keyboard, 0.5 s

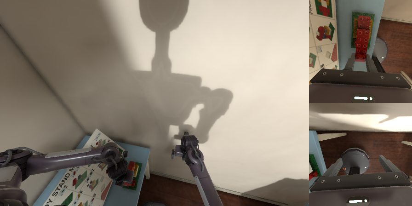R 177 725 267, 0 100 0, 99 0 -10, 110. L -162 730 151, 0 100 0, 99 0 -17, 30. Base. Camera 873, 0 68 73, 100 0 0

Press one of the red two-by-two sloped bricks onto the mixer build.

L> d1 f10 x12
